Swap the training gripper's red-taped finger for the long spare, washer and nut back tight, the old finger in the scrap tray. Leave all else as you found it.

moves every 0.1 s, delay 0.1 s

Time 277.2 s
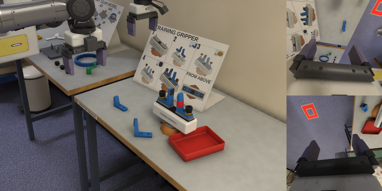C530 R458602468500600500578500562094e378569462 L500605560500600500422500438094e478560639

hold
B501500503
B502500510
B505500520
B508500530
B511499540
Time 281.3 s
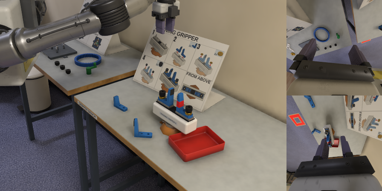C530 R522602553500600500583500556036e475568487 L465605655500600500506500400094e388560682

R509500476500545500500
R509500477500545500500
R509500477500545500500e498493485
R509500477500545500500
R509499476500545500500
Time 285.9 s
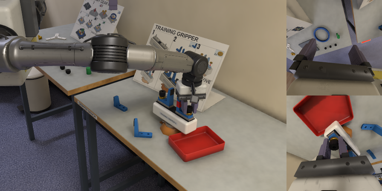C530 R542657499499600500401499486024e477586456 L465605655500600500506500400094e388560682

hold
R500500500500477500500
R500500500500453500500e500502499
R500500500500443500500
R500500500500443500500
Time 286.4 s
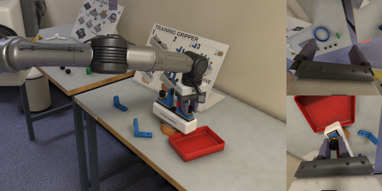C530 R542657499500600500411500455024e477587455 L465605655500600500506500400094e388560682

R500501500500443500500
R500501500500443500500
R500501500500443500500
R500501500500443500500
R500501500500443500500
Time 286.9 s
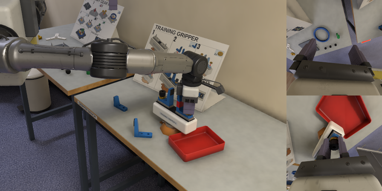C530 R542657499500600500494500400024e477589454 L465605655500600500506500400094e388560682

R500501500500443500500
R500501501500443500500e500502500
R500501501500443500500
R500501501500443500500
R500501501500443500500
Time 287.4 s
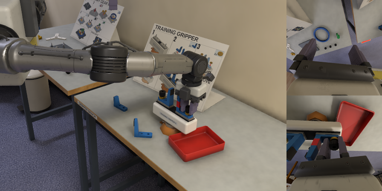C530 R542657499500600500583500445024e477591453 L465605655500600500506500400094e388560682

R500501501500443500500
R500501501500443500500
R500501501500443500500
R500501501500443500500
R500501501500443500500e500500501
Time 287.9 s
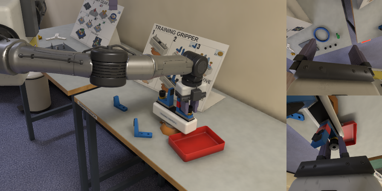C530 R542657499500600500590500544024e476594452 L465605655500600500506500400094e388560682

R500501501500443500500
R500501501500443500500
R500501501500443500500
R500501500500443500500
R500501500500447500510
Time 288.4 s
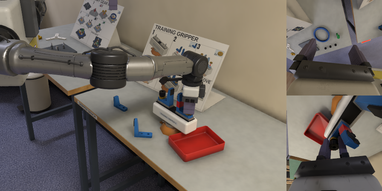C530 R542657499500600500507500600024e476595452 L465605655500600500506500400094e388560682

R500501500500466500509
hold
hold
hold
hold
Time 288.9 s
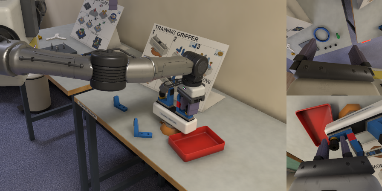C530 R542657499500600500457500590034e476596452 L465605655500600500506500400094e388560682

R500499500500504500500
R500499500500523500500
R500500500500544500500e500495500 Le501500500
R500500500500555500500
R500500500500557500500
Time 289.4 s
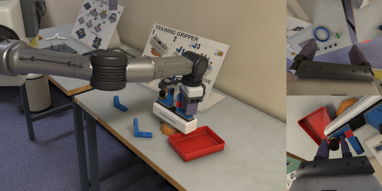C530 R542657499500600500489500599033e476595452 L465605655500600500506500400094e388560682

R500500500500557500500
R500500500500557500500
R500500500500557500500
R500500500500557500500
R500500500500557500500e500495501
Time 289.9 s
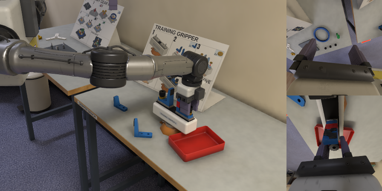C530 R542657499500600500580500560033e477594453 L465605655500600500506500400094e388560683

R500500500500557500500
R500499500500557500500
R500500500500557500500
R500500501500556500500
R500500501500556500500e500494502
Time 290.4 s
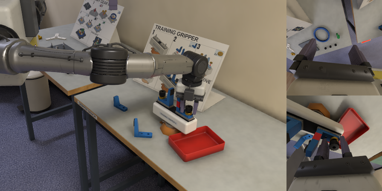C530 R542657499500600500592500461033e477592453 L465605655500600500506500400094e388560683

R500500500500557500500
R500500500500557500500
R500500500500557500500
R500500500500557500500
R500500500500557500500
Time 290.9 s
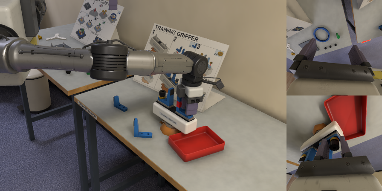C530 R542657499500600500513500401033e477590454 L465605655500600500506500400094e388560683

R500500500500557500500e501493504
R500500500500557500500
R500499500500557500500
R499500500500557500500
R500500500500557500500
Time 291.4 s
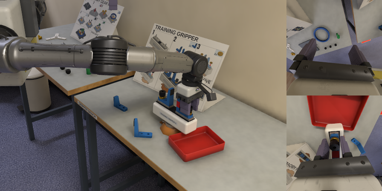C530 R542657499500600500421500439033e477587455 L465605655500600500506500400094e388561682

R500500500500557500500
R500500500500553500500
R500500500500533500500
R500500500500513500500e500495503
hold
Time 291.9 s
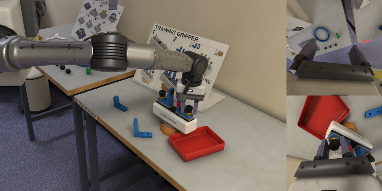C530 R542657499500600500403500525033e477585456 L465605655500600500506500400094e388561682

R500500500500500500487
hold
hold
hold
R500500500500499500492
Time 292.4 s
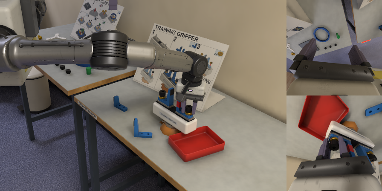C530 R542657499500600500404500527025e477584457 L465605655500600500506500400094e388561682

hold
hold
hold
R500500500500477500500
R500499500500454500500
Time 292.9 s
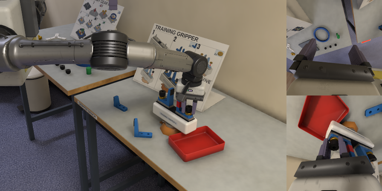C530 R542657499500600500403500524024e477584457 L465605655500600500506500400094e388561682

R500499500500444500500
R500499500500444500500
R500500500500443500500
R500500500500443500500
R500500500500443500500
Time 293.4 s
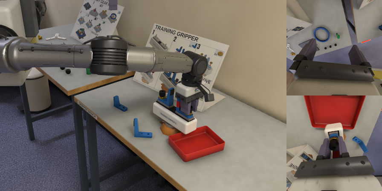C530 R542657499500600500429500430024e477587455 L465605655500600500506500400094e388561682

R500500500499443500500
R500500500499443500500
R500500500500443500500e501503500
R500500500500443500500
R500500500500443500500
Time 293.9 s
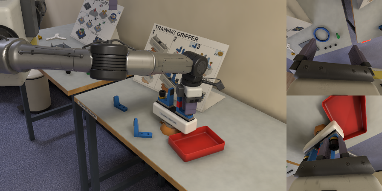C530 R542657499500600500525500403024e477590454 L465605655500600500506500400094e388561682

R500500500500443500500
R500500501500443500500
R500500501500443500500
R500500501500443500500e500499501
R500500501500443500500
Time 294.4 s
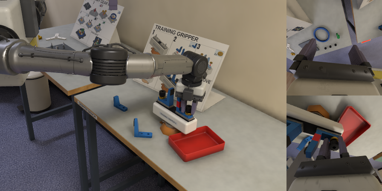C530 R542657499500600500596500473024e477592453 L465605655500600500506500400094e388561682

R500500501500443500500
R500500501500443500500
R500500501500443500500
R500500501500443500500
R500500501500443500500
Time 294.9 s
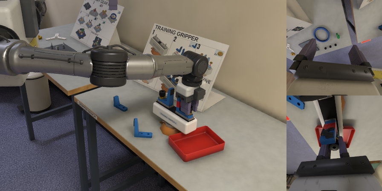C530 R542657499500600500572500569024e477594453 L465605655500600500506500400094e388561682

R500500501500443500500
R500500501500443500500
R499500501500443500500
R499500500500447500510e500500499
R499500500500466500508
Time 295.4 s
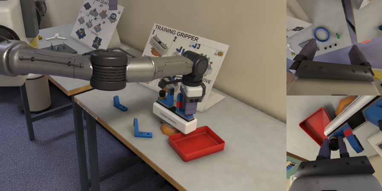C530 R542657499500600500477500597024e476596452 L465605655500600500506500400094e388561682

R500500500500487500500
hold
hold
hold
R500499500500504500500
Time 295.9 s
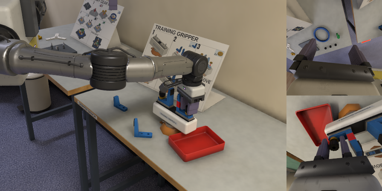C530 R542657499500600500458500591032e476595452 L465605655500600500506500400094e388560683

R500500500500523500500
R500500500500544500500
R500500500500555500500
R500500500500557500500
R500500500500557500500e500495500 Le500501500
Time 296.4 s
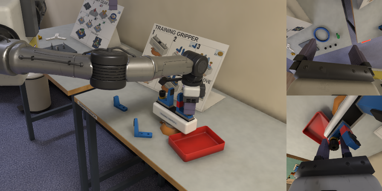C530 R542656499500600500520500598032e476595452 L465605655500600500506500400094e388560683

R500500500500557500500
R500500500500557499500
R500500500500557500500
R500500500500557500500
R500500500500557500500
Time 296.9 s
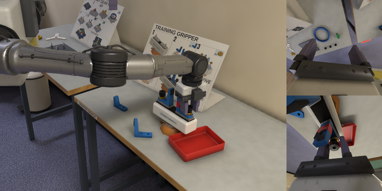C530 R542657499500600500595500532032e477594453 L465605655500600500506500400094e388561683

R500500500500557500500e499492501
R500499500500556500500
R500499500500556500500
R500500500500557500500
R500500500500557500500
